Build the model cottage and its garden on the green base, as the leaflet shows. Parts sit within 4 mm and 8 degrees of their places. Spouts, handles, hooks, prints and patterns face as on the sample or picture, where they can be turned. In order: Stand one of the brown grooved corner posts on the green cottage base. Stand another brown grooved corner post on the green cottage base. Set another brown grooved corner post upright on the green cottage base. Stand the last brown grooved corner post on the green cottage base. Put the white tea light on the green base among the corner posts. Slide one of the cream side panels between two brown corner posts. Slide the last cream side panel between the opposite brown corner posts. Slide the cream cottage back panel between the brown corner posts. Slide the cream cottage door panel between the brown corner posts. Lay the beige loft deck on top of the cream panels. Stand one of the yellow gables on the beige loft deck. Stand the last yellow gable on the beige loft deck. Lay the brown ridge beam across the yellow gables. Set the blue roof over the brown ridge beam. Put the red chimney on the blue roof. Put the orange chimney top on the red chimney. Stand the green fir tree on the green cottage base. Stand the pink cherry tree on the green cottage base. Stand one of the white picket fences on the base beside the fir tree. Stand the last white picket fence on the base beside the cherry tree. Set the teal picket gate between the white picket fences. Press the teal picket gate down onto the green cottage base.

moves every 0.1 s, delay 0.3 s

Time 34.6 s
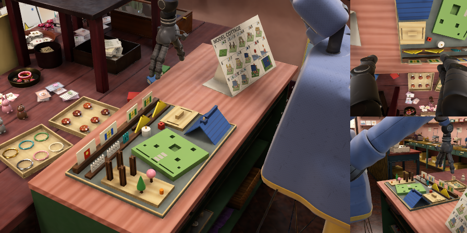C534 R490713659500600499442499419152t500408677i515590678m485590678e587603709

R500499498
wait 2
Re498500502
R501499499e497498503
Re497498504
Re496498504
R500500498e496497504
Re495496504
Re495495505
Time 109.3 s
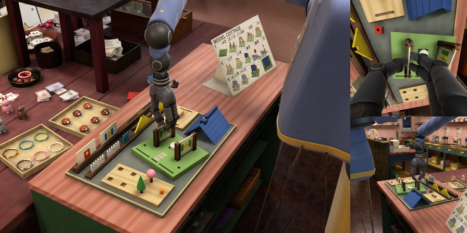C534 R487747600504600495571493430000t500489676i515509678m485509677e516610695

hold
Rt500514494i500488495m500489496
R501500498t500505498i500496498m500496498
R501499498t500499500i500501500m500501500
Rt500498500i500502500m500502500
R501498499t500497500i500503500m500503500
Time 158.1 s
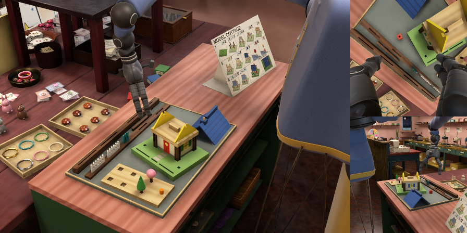C534 R464733621522597496507494400143t500418677i515582678m485584678e517605695

R501532526499523494500
R502534521499519495500
R502531513500511497500
R502525506
R501517500
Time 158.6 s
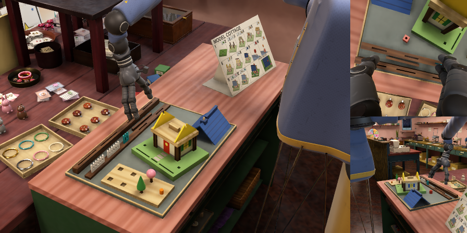C534 R463749637531593482460495408148t500414677i515585678m485584678e521618703

R501510499500500501500e498505498
R501504499e499503498
hold
hold
hold
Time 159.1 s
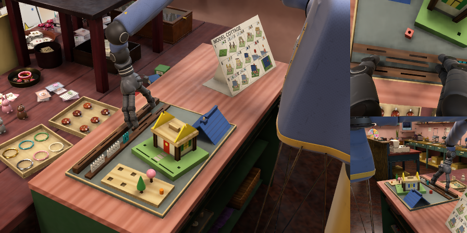C534 R463759639531593481457496410148t500414677i515585678m485584678e521624703

hold
R500501498
R500503499
R500504499
R500504499501500500500
R500504499
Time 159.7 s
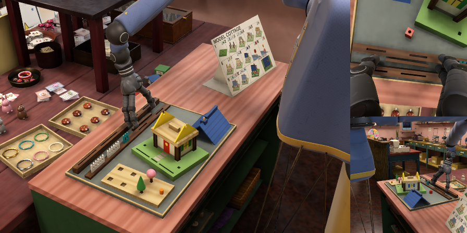C534 R463759638531593481457495410148t500414677i515585678m485584678e521624703

R500503499
R501504499
R501504499
R501504499
R501504499
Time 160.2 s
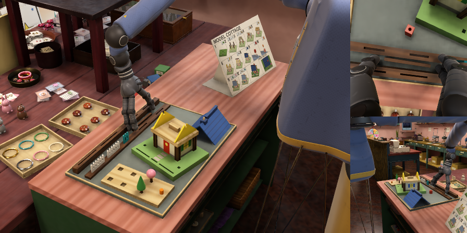C534 R463762639531593482457496410148t500414677i515585678m485584678e520626702

R501504499
R500504499
R500504499
R501503498
R501498499t500501500
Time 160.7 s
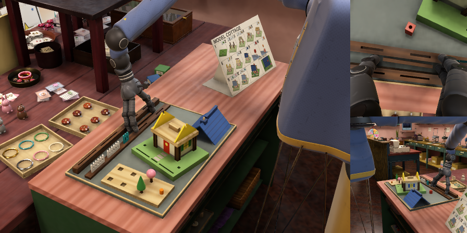C534 R463765639531593482457496410148t500414677i515585678m485584678e520628701

hold
hold
hold
hold
hold
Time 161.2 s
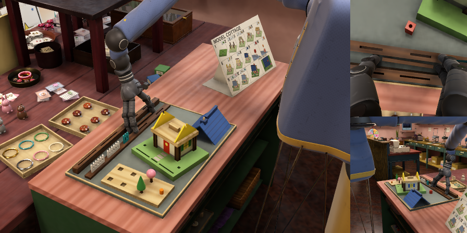C534 R463766639531593482457496410148t500414677i515585678m485584678e520629701

hold
R501500498t500504500i500497500m500496500
R501502498t500511500i500489500m500489500
Ri500489500m500489500
Rt500504502i500499501m500498501
Rt500507502i500497501m500495501
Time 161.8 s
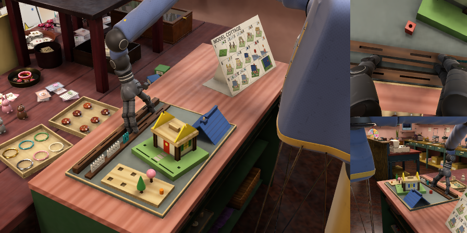C534 R463766639531593482457496410144t500416676i515582678m485582678e520629701

Rt500511503i500494502m500492502
Ri500492501
hold
Rt500510501m500491501
Rt500511501
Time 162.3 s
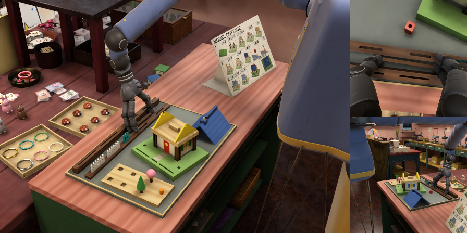C534 R463765639531593482457496410132t500422677i515576679m485577678e520629701

hold
Ri500492501m500491502
hold
R501502499
R501500499
R501497499t500511502m500490502
R501492499
R501485498
R502474496i500498500m500487502
R502465494501499500500
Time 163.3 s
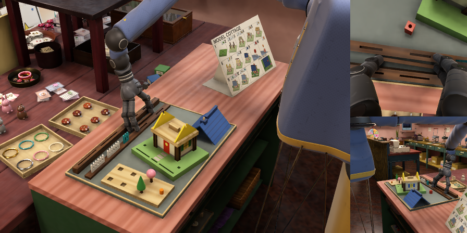C534 R463764639531593481457496410127t500425677i515569679m485578678e520628702

R501458489500494500500e496471493
R503455480500487500500e489467482
R504453469501479500500e483465472
R506456460500472499500e477461459
R509463455500468499500e474451445
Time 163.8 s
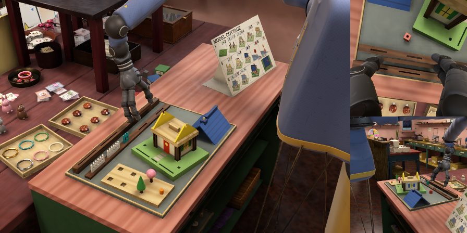C534 R463746634531594485466496406126t500425677i515568679m485578678e520615700

R513471454501468499500e476453442
R520477455501468499500e481465448
R526481458500468499500e486473455
R533483461500468499500e490475459
R538484463500468499500e493476463
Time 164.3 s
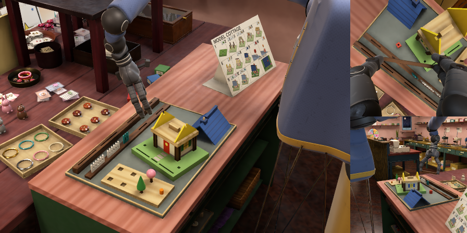C534 R470728612535594505523497403126t500425677i515568679m485578678e509591675

R540486468500472500500e496479469
R538490474500478500500
R532496481500484499500
R525502486500489499500
R515506492500494499500
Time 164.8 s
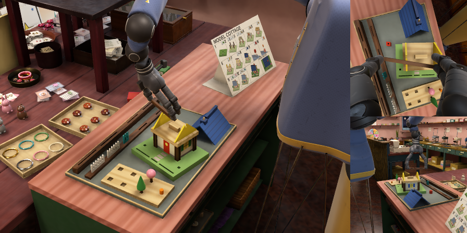C534 R490720594526594523571498429126t500425677i515568679m485578678e506578657

R507508495
R503505497
hold
hold
hold
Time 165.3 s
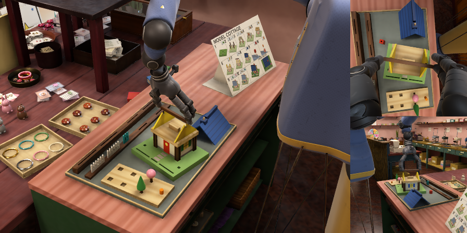C534 R497723591524593526578497438126t500425677i515568679m485578678e504579653

R501501499
R500503500499499501500
R500504500
R501505499
R501505498
R501504498
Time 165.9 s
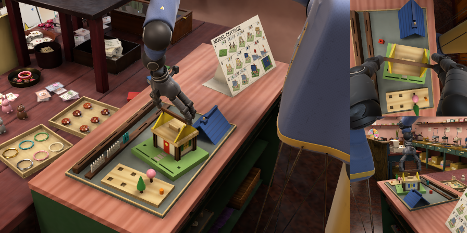C534 R497724591524594525579497438126t500425677i515568679m485578678e504580654

R501504498
R501504499e499502499
R500504499
R500503499
R501502498
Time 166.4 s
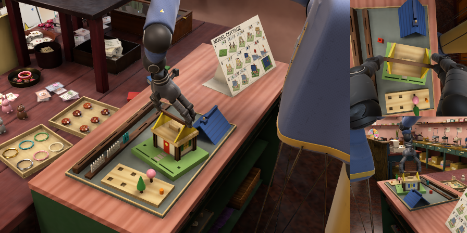C534 R497727591524594525579497438126t500425677i515568679m485578678e503582653

R501499499
hold
hold
hold
R501499498
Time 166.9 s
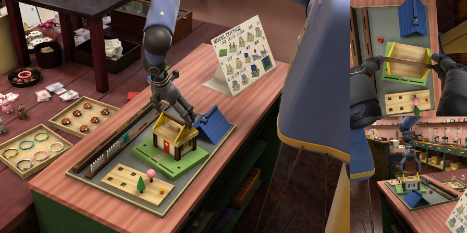C534 R497728591523594525579497438125t500425677i515568679m485578678e503582653

hold
Rt500506500i500499500m500491501
R501500499t500501500i500499500m500499500
Rt500499500i500501500m500501500
Rt500498500i500503500m500502500
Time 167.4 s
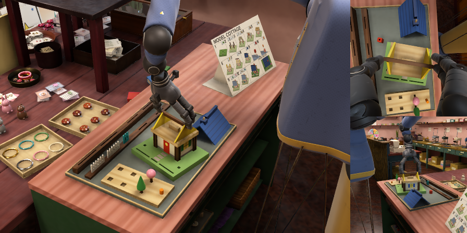C534 R497728591523594525579497438126t500425677i515567679m485578678e503582653

R501497498t500497500i500505500m500503500
R501493498t500494500i500510500m500505500
R504492503499500501500t500493500i500512499m500505501
R514495513498499502500i500510499m500501501
R525500524496498503500i500506499
R533507532494497505500t500499500i500503499e521502552
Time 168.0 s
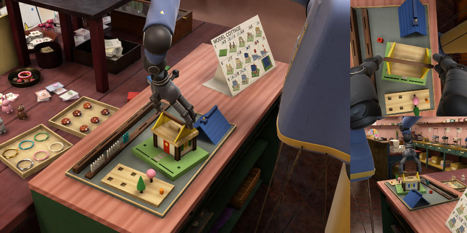C534 R497727591523594525579497438138t500419677i515575680m485584677e504581655

R537513535492496507500e526499556
R538515536491495508500e531500559
R537514535490495508500i500501500e537508566
R535514533491496507500e540516568
R533513531492497506500
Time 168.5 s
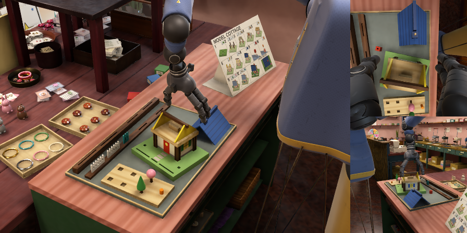C534 R512731607513598516582498443146t500415677i515583678m485584678e516580681

R528512525493497504500e543534564
R522511519495498502500e540546558
R514510512498499501500e529542542
R507509506500499501500e516529523
R503505501e508515511
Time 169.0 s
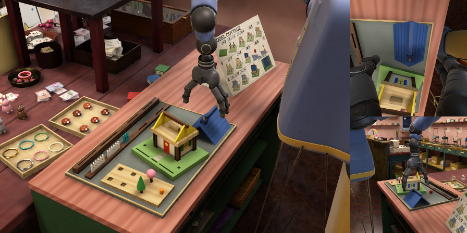C534 R529738624501600501586500449147t500415677i515584678m485584678e538595715

hold
hold
hold
Rt500504500i500495500m500495500
Rt500509502i500484503m500483503
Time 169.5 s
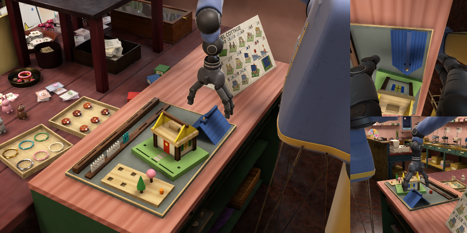C534 R531742627500600500587500450147t500415677i515584678m485584678e541603720

Rt500525506i500480504m500480504
Rt500525505i500480503m500481503
Rt500525504i500480502m500480502
Rt500525502i500480501m500480501
Rt500522500i500481500m500481500
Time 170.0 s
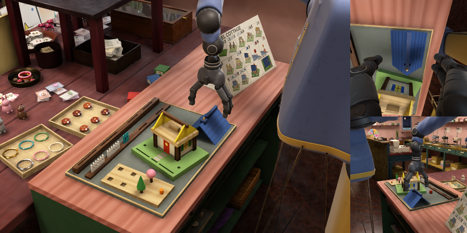C534 R532742627500600500587500450115t500431681i515568681m485568681e541603720

Rt500516499i500481499m500481499
Rt500511497i500481498m500481498
Rt500510496i500483497m500482497
Rt500509496i500487497m500487497
Rt500508496
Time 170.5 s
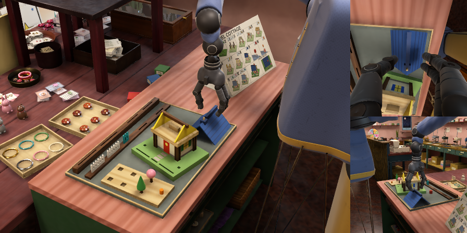C534 R531742627500600500587500450053t500463683i515539682m485539682e541603720

Rt500508497i500494498m500494498
R500503499t500509497
R500507499t500503500m500497500
R500510499t500504499i500496499m500497499
R500511500t500499500i500499500m500499500
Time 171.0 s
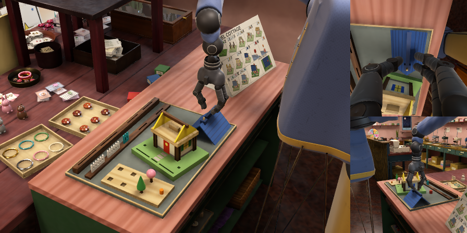C534 R531742627500600500587500450022t500477677i515522678m485522678e541603720

R501510500t500499500
R501508499
R501506498
R501503498
R501501499
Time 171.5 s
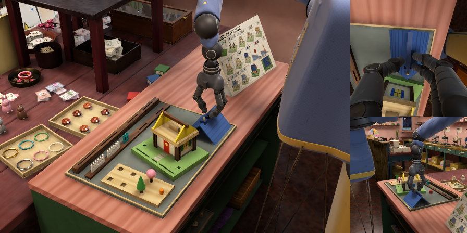C534 R531748627500600500587500450017t500480676i515519678m485519678e540609720

hold
hold
hold
Rt500504500i500496500m500496500
hold
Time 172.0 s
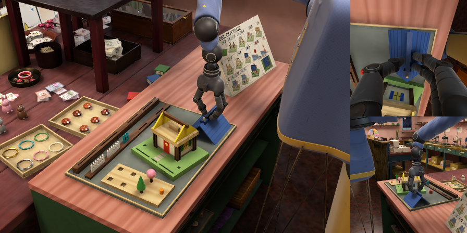C534 R531750627500600500587500450018t500479676i515519678m485519678e540610720

Rt500505500i500496500m500496500
Rt500505500i500496500m500496500
Rt500499500i500496500m500496500
Rt500501500i500499500m500499500
Rt500510496i500494497m500494497
Rt500520491i500489495m500489495
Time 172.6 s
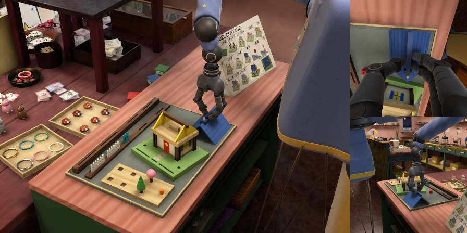C534 R531750627500600500587500450009t500483677i515514678m485515678e540610720

Rt500524488i500483493m500483493
Ri500483493m500483493
R500496498
R500492498
R500483498e507487504
R500472498e510476504
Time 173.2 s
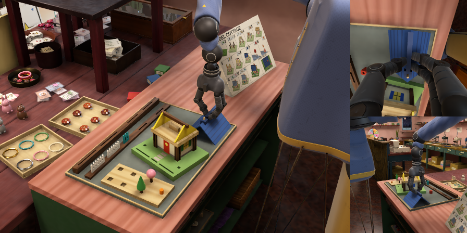C534 R531749627500600500587500450005t500486676i515514677m485514677e540609720

R498461495500497500500e511468502
R494454491500492500500e511463500
R490450487500484499500e508459494
R484448483500476499500e505459488
R480450478500471499500e501460484
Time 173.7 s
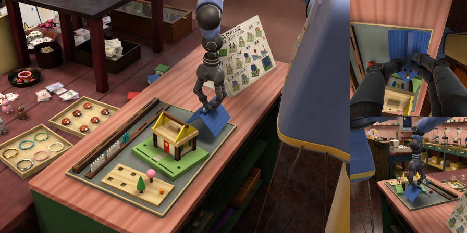C534 R530733625499600499589500455005t500486676i515514677m485514677e543595719

R478455475500469499500e497465480
R475460473500468499500e493470477
R474464471500468499500e490474475
R471468468500468499500e487477472
R468473465500468499500e483480467
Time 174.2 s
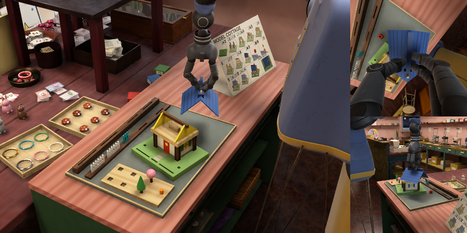C534 R519708614501600500600499507005t500486676i515514677m485514677e541573708

R467487463500469499500e476490464
R467509464500472500500e468505463
R474528471500478500500
R484538483500487501500
R494538493500494501500
